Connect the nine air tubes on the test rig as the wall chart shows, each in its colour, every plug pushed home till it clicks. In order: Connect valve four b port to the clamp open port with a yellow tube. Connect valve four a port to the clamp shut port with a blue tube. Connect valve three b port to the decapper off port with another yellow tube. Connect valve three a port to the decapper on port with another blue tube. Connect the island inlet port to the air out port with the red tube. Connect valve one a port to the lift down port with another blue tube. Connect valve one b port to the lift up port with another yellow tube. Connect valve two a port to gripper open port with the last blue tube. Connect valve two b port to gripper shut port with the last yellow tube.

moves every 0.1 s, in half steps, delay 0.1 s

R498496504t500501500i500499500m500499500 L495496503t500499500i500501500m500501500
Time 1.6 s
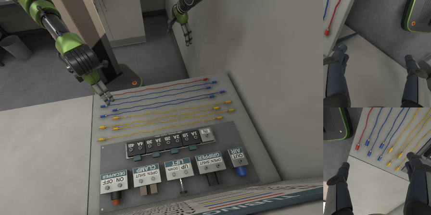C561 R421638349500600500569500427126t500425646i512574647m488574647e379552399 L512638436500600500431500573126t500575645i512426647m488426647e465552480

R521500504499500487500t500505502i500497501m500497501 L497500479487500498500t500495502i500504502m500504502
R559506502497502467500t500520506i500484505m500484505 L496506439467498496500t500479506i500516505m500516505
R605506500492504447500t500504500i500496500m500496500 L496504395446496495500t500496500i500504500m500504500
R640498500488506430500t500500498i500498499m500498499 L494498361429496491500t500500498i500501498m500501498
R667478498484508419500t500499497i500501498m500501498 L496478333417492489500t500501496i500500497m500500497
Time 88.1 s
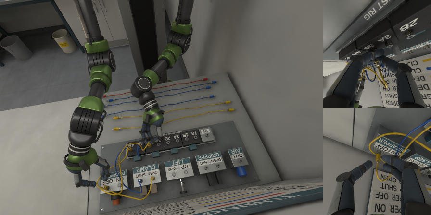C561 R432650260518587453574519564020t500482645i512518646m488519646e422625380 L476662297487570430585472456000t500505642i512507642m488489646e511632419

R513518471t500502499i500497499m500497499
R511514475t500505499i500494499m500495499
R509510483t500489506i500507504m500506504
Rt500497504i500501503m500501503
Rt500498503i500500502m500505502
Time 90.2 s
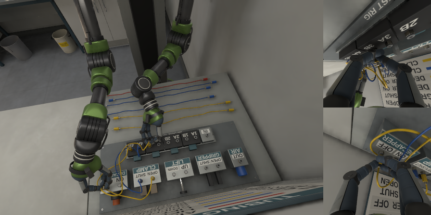C561 R434655255518585451573522564000t500494643i512506645m488513645e423624378 L476662297487570430585472456000t500505642i512507642m488489646e511632419

R499546505
hold
R499534505
R499514503
R501504502
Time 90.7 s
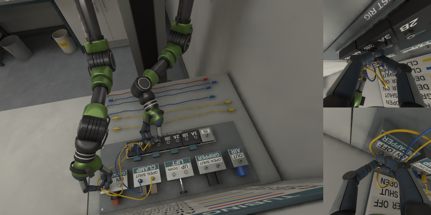C561 R434655255518585451573521564000t500494643i512506645m488514644e423624378 L476662297487570430585471456000t500505642i512507642m488489646e511632419

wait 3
Rm500498500
hold
R501506502t500501500
R501504502m500499500
R501500502t500499500i500501500m500501500
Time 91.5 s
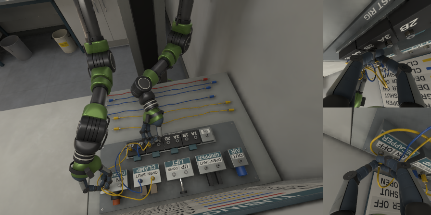C561 R434655255517586452573521565000t500494644i512506645m488514645e423624377 L476662297487570430585472456000t500505642i512507642m488489646e511632419

R501496502t500498500i500503500m500502500
R501494502t500496500i500504500m500504500
R501490502t500496500i500504500m500504500
R503486501t500497500m500504500
R503484501i500502500m500501500
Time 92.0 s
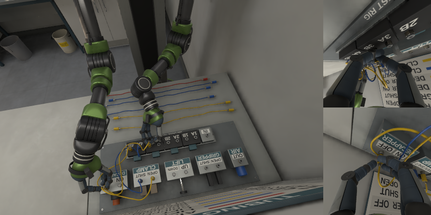C561 R433654255517586453573521565007t500490644i512509645m488519645e423623377 L476662297487570430585472456000t500505642i512507642m488489646e512632419

R503486501i500502500m500497500
R503492501m500495500
Ri500502501m500494500
Rm500496500
R501500502t500501501i500500502m500498501
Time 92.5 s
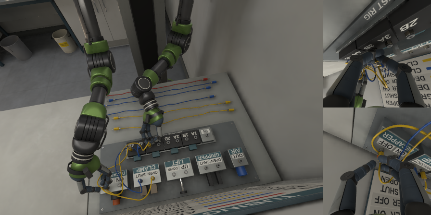C561 R434652255517586453573521565006t500489644i512510645m488514645e423623377 L476662297487570430585472456000t500505642i512507642m488489646e512632419

Rt500501502i500499502m500498501
Ri500499502m500497501
Rt500503501i500498501m500496501
Rt500505500i500497501m500496500
Rt500506500i500496501m500495500
R501504502t500506500i500496501m500494500
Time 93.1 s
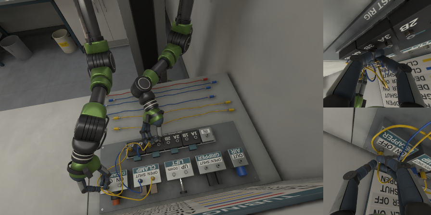C561 R434652255517586453573521565000t500493646i512506646m488511647e423623377 L476662297487570430585472456000t500505642i512507642m488489646e511632419

R501510502t500505500i500495500
R499520503t500501499m500493499
R499532503m500492499
R498542504m500492499
R496550505t500503499i500499500m500495499
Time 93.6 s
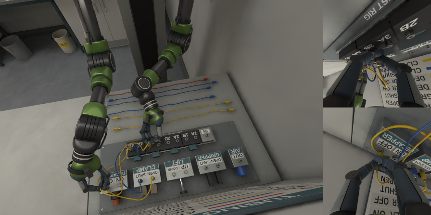C561 R434653255518586452573521565000t500492647i512500646m488507648e423624377 L476662297487570430585472456000t500505642i512507642m488489646e511632419

R496548505t500518492i500492496m500488494
R493552504t500530482i500483490m500478488
R493552504505502501500t500539472i500477484m500472483
Rt500537473
R496536509t500534476i500480486m500476486
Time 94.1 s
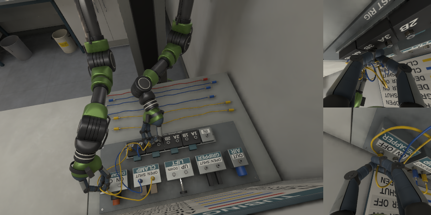C561 R434655254518585450574522564000t500497643i512493643m488502644e423623377 L476662297487570430585472456000t500505642i512507642m488489646e511632419

R501514513t500527483i500486491m500479488
R502504515t500523487i500490494m500482490
Rt500520490i500493496m500485492
R503506512t500521488i500491495m500484491
hold
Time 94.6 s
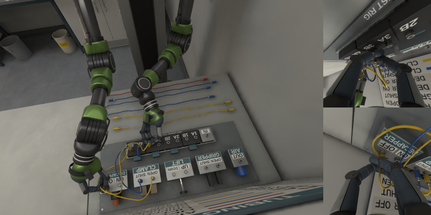C561 R433655254517586452574521564000t500499643i512492642m488502645e423623377 L476662297487570430585472456000t500505642i512507642m488489646e512632419

Rt500522486i500490493m500482490
hold
Rt500523486i500489493
R501506513t500514491i500497497m500490494
R501502513t500496499i500513502m500505499
R501500513t500484502i500523504m500515501
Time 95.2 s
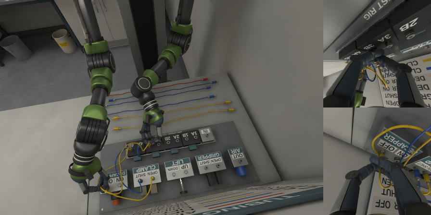C561 R434655254517586452574521564000t500498643i512494642m488502645e423623377 L476662297487570430585472456000t500505642i512507642m488489646e512632419

R500498512t500483503i500524505m500517502
R500492512m500519503
R501492509t500493502i500516505
R502490503i500512503m500508501
R503490501i500504501m500499500
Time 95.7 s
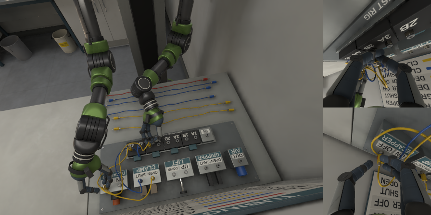C561 R433654255517586453574520564019t500482645i512515646m488521647e423624377 L476662297487570430585471456000t500505642i512507642m488489646e512632419

Ri500501500m500496500
Ri500499500m500495500
hold
Ri500499500m500498500
Ri500499500
hold
Rt500502499i500498499m500498499
R501500502t500506498i500495498m500495498
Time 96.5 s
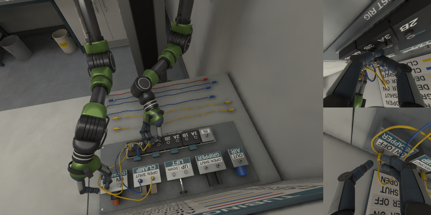C561 R434653255517586453574520564016t500483645i512516647m488517647e423623377 L476662297487570430585472456000t500505642i512507642m488489646e512632419

Rt500504500i500495500m500495500
hold
Rt500502501i500497501m500497501
Rt500503501i500496500m500502500
Rt500504501i500501500m500502500
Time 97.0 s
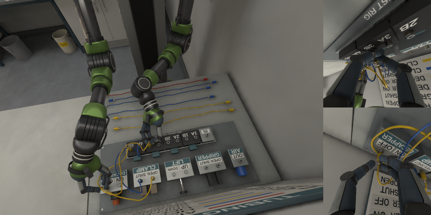C561 R434653255517586453574520564007t500488645i512512647m488512647e423623377 L476662297487570430585472456000t500505642i512507642m488489646e512632419

Rt500504500i500501500
Rt500505500i500501500
Rt500510495i500491497m500491497
Rt500503500i500496500m500497500
Rt500502499i500498499
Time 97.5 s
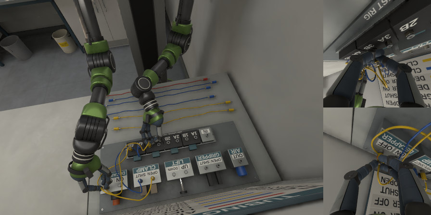C561 R434653255517586453574520564000t500495644i512511646m488512646e423623377 L476662297487570430585472456000t500505642i512507642m488489646e512632419

Rt500515492i500488494m500489495
Rt500527482i500478488m500478489
Rt500532476i500473485m500473485
Rt500527481i500481490m500474487
Rt500519487i500485492m500479489
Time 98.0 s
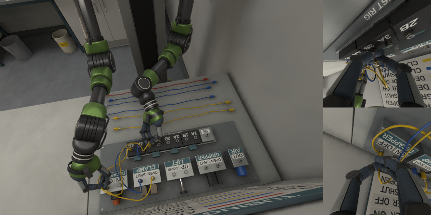C561 R434653255517586453574521564000t500502640i512502643m488509645e423623377 L476662297487570430585471456000t500505642i512507642m488489646e512632419

Rt500519487
Rt500520486i500485492m500479489
hold
Rt500521485i500484491
Rt500522484m500478488
R501498502500500500500i500483490m500477488
Rt500523483m500477487
Ri500482490
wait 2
Rt500516489i500488493m500482491
Rt500499499i500501500m500495497
Rt500483504i500513503m500506501
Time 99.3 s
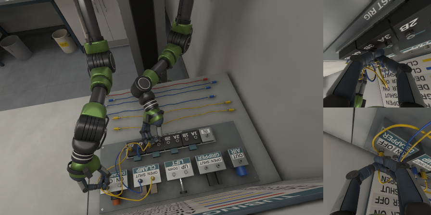C561 R434652255517586452574521564000t500502640i512502643m488509645e423623377 L476662297487570430585472456000t500505642i512507642m488489646e512632419

Rt500479506i500514504m500509502
Rt500477506m500511502
Rt500487503i500510503m500508502
Rt500497501i500509503m500503501
Rt500502500i500503500m500499500
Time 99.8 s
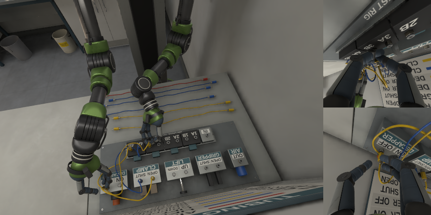C561 R434653255517586453574520564022t500479646i512517647m488519647e423623377 L476662297487570430585472456000t500505642i512507642m488489646e512632419

R501502502t500505499i500497499m500497499
R501506502t500502499i500499499
R503508501m500499500
R503506501
hold
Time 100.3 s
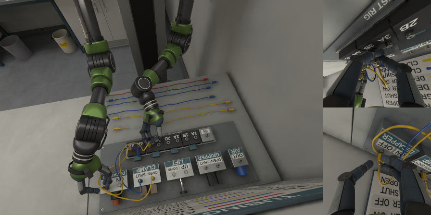C561 R434654255517586453574520564017t500483645i512517646m488517647e423623377 L476662297487570430585472456000t500505642i512507642m488489646e512632419

R501500502
Ri500499500m500499500
Rt500503499i500498499m500497499
Rt500501500i500499500m500498500
Rt500503500i500496500m500495500
Rt500503501i500497501
Ri500496501m500495500
Rt500504500i500496500m500494499
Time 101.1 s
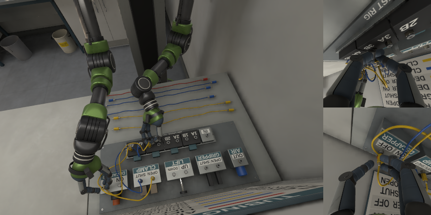C561 R434654255517586452574520564010t500486645i512514647m488513647e423623377 L476662297487570430585472456000t500505642i512507642m488489646e512632419

Rt500505500i500495500m500494500
Rt500505500i500499500m500499500
Rt500504500
Rt500503500i500498499m500497499
Rt500511494i500487495m500487495
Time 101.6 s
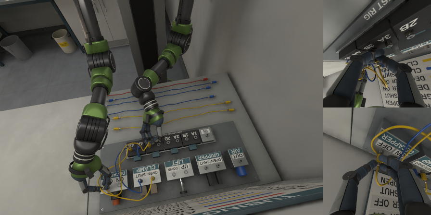C561 R434654255518586453574520564003t500491645i512512647m488511647e423623377 L476662297487570430585472456000t500505642i512507642m488489646e511632419

Rt500523486i500477489m500476489
Rt500531477i500469483m500470483
Rt500530478
hold
Rt500528480
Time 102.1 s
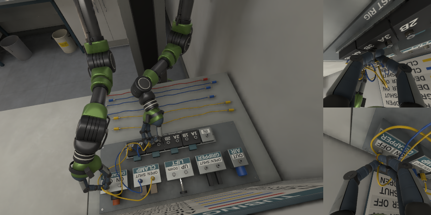C561 R434654255518587453574520565000t500496643i512510647m488508646e423623377 L476662297487570430585472456000t500505642i512507642m488489646e511632419

R499500498
R497504499
R497512499
R496524500
R496534500499500503500
R494544501
R494552501
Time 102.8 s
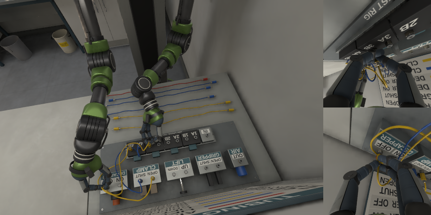C561 R434654255518586452574520565000t500496643i512510647m488508646e423623377 L476662297487570430585472456000t500505642i512507642m488489646e511632419

R492554502
R492556502
hold
R494548501
R495530499
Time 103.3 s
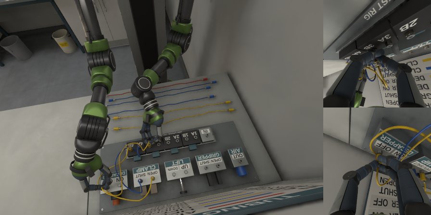C561 R434655256519585451574520564000t500495643i512509646m488507646e423624378 L476662297487570429585472456000t500505642i512507642m488489646e511632418

R495518499
R495516499
hold
hold
hold
R496510500t500527482i500473486m500474486
